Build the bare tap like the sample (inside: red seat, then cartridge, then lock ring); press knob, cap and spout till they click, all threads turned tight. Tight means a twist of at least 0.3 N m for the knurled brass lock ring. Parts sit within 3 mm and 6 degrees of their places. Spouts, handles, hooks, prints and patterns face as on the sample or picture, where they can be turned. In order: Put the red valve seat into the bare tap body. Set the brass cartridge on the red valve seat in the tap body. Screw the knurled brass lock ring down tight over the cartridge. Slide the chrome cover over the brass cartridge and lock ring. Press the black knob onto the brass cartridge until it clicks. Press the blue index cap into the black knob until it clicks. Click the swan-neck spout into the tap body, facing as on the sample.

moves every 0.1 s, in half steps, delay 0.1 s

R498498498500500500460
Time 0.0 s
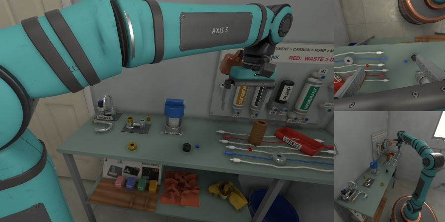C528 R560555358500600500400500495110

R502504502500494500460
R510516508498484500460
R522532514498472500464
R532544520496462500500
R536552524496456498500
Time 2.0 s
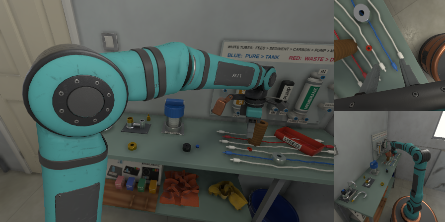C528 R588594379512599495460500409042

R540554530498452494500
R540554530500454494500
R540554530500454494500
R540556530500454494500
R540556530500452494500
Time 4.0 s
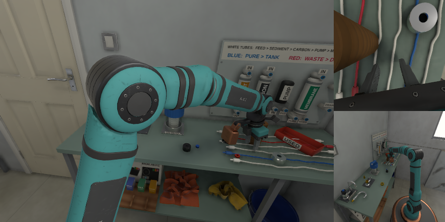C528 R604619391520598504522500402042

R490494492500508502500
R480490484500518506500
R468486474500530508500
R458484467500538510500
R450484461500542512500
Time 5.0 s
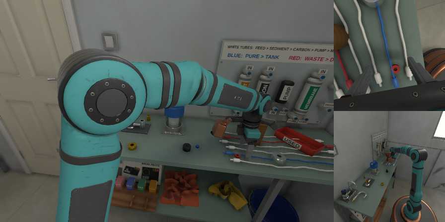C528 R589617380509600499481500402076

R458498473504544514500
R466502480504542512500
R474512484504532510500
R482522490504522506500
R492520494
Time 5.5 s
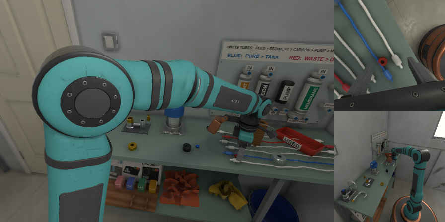C528 R581618375501600499454500411076

R496512498
R498502498500502500500
hold
hold
hold
R498506498
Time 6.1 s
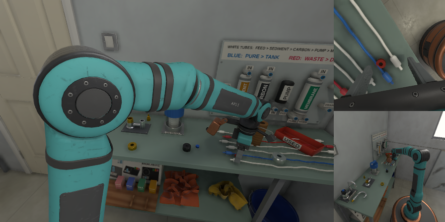C528 R581620375500600500451500413076

R496516498
R496524500
R498526500
hold
R500508498
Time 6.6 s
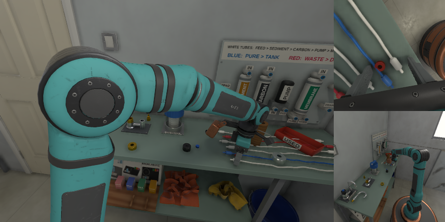C528 R581624375500600500451500413076

hold
hold
hold
R498498498500500500460
R498498498500500500460
R498498498500500500460
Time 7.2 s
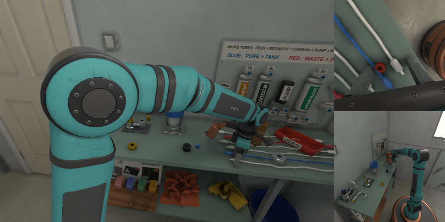C528 R581625375500600500451500413062

R502496504502500498475
hold
hold
hold
R510496520506502496500
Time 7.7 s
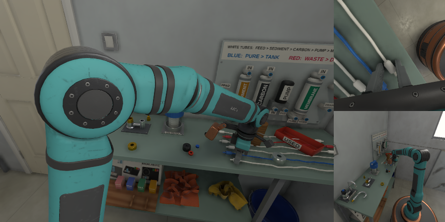C528 R579625372498600497452497413026

hold
hold
R512496520
hold
hold
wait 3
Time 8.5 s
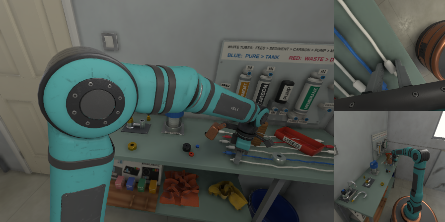C528 R579625372497600496452496412026

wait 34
R510488520
R510474522
R498462524508502494500
R478452528508500494500
R446444537506500494500
R407436547508500496500
R379442552506498498500
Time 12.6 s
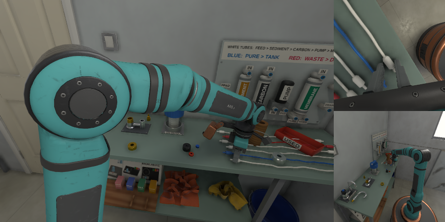C528 R576622374501600497453498412019

R370466538504496500500
R368476532502494500500
R366476534502494500500
R364476536502492500500
R365476540500492500500
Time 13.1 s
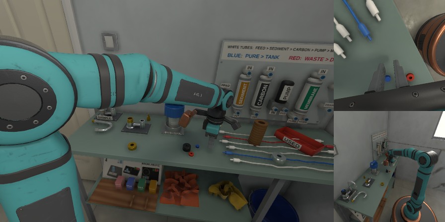C528 R549614384502600499456500410019

R365476542500490500500
R365478544500490500500
R365480546500490502500
R367480548500490502500
R367482550500488502500
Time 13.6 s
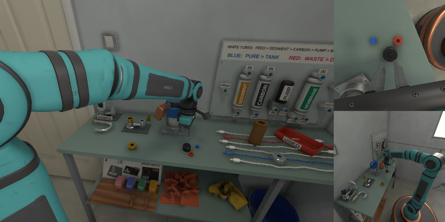C528 R522610393503600498462500407019

R367482552502486500500
R369482554502486500500
R369484558502486502500
R371486562500486502500
R373486564500484502500
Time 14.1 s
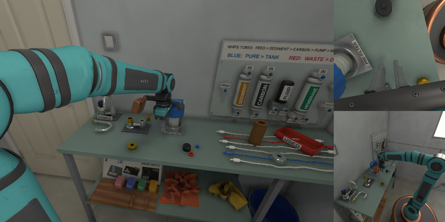C528 R496607404503600499471500404019

R373488566502482502500
R375488570502482504500
R375490572502482504500
R379492576500480504500
R381494579500480504500
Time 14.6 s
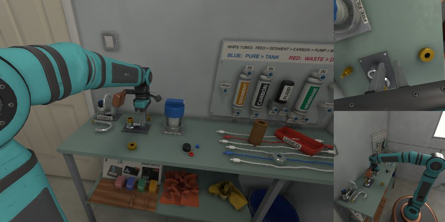C528 R473605417503600499481500402019

R385496581500478504500
R403506571502480504500
R431518551502486504500
R462524528
R484518512
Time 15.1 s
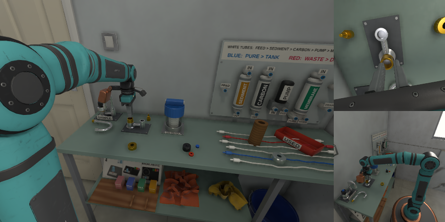C528 R451606432501600500495500400019

hold
hold
hold
hold
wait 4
R510490492500502500523
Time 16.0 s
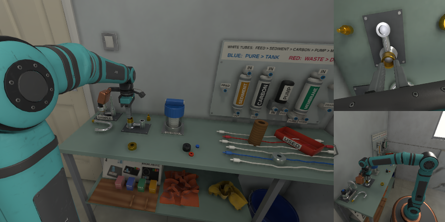C528 R450608433500600500496500400019

R522482484500506500500
R552480465500518500500
R583486445500530500500
R607494429500538500500
R617498421500542500500
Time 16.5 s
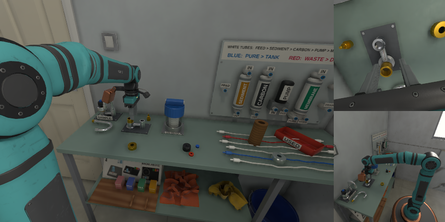C528 R459605428499600500485500401042

R619502419500542500500
R621504420500542498500
R621504420500542498500
R621506420498542498500
R621506420498542498500
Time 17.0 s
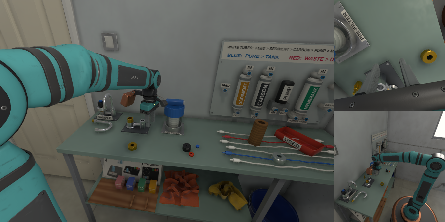C528 R483606412499600500457500410042

R621510420498542498500
R621512420500542498500
R621514420500542498500
R619518419500540498500
R617524419498540498500
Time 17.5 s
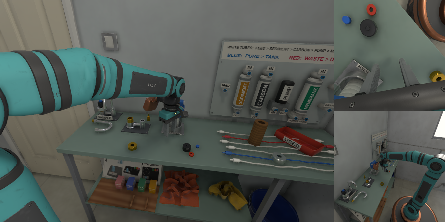C528 R508609396499600501432500427042

R615534419498538498500
R607542425498534498500
R579548443498524498500
R548548465500514498500
R522534482
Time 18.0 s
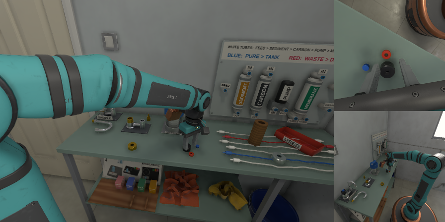C528 R529617382499600500417499444042

R506518492500502498500
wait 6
R498496498
hold
hold
R498506500
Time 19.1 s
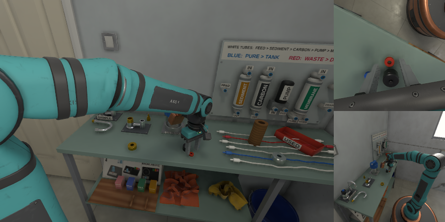C528 R531620381500600500416500446042

R498516500
R498524500
R498526498
R498518498
hold
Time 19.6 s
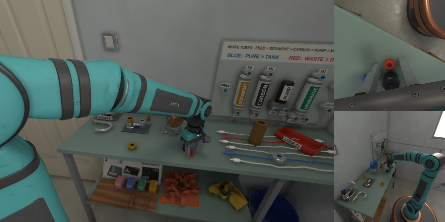C528 R530624381500600500416500446042

hold
hold
R498498498500500498477
hold
hold
hold
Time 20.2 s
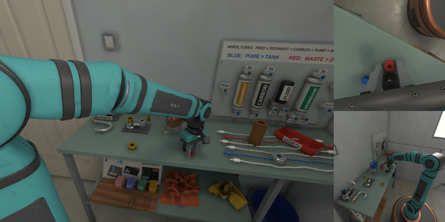C528 R530625381500600500416500446022

R498494500
R498480498500500500497
R494464500
R478442502500494500500
R456430511500486500500
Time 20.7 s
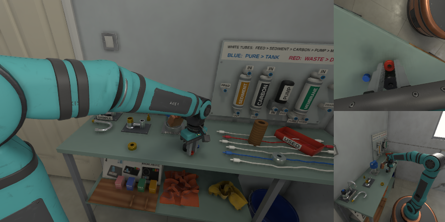C528 R530622381500600500416500446022

R428434529500476500500
R405444547500468500500
R391462563500462500500
R385470571500458500500
R385478575500458500500
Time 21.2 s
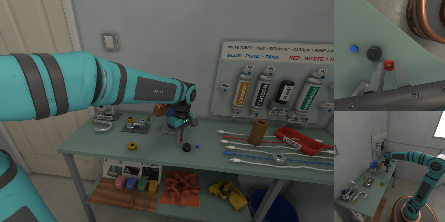C528 R514611389501600500428500431022

R385482577500458502500
R385486579500458502500
R385486581500458502500
R385488581502458502500
R385488581502458502500
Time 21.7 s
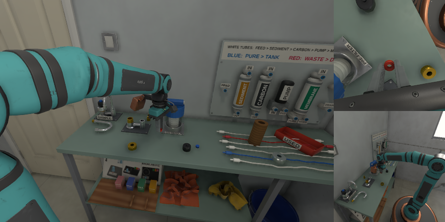C528 R491607405501600499451500413022

R385488579502458502500
R385490579500460502500
R385490581500460502500
R385490581500462502500
R385490579500464502500
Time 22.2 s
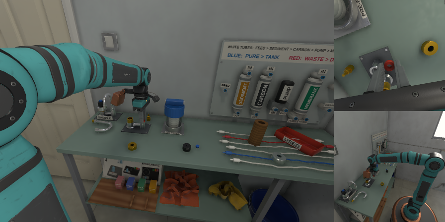C528 R468605421501600499478500402022

R391492573502468502500
R415506553502478502500
R446520531
R474520514
hold
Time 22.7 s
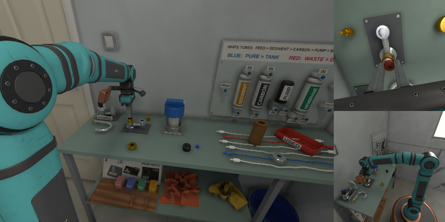C528 R450606433500600500496500400022

hold
R500500498
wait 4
R502498498
hold
hold
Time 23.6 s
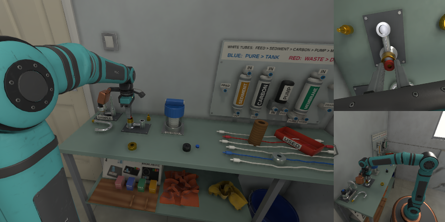C528 R450608434500600500496500400022

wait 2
R500502500
R502506502
R502510502
R502512500
hold
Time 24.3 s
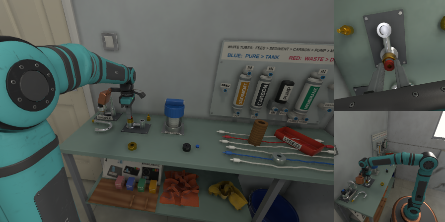C528 R450609434500600500496500400022

R500504498
hold
hold
hold
R500498498500500500516
hold
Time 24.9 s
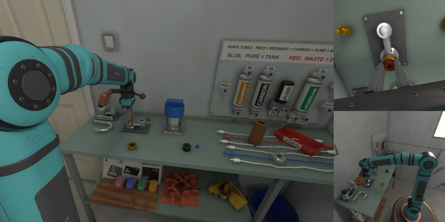C528 R450610434500600500496500400022

hold
hold
R500496498
R502484500
R506472504
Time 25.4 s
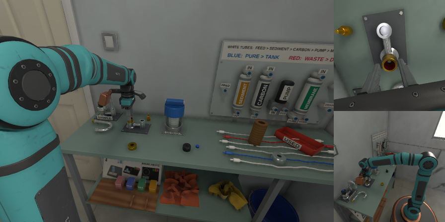C528 R450610434500600500496500400038

R522472518
R540484532
R565498555
R583508571
R597508583
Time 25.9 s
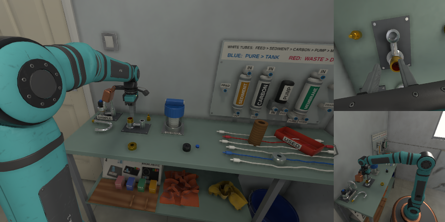C528 R456607439500600500496500400038

R597512585
R577520567
R549528543
R522522518
hold
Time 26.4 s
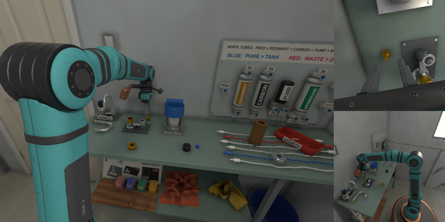C528 R473610454499600500496500400038

hold
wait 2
R500498498
R500504498
R500514500
R498526500
